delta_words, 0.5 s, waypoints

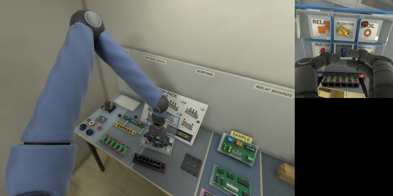R 66 803 488, 0 100 0, 94 0 -35, 16, tips 0 -21 159, 15 17 160, -15 17 160. Base. Camera 845, 1 65 76, 100 -1 0

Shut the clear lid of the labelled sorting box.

R up 13 away 1 tipaway 0 open 5t500498500i500502500m500502500 B500500500
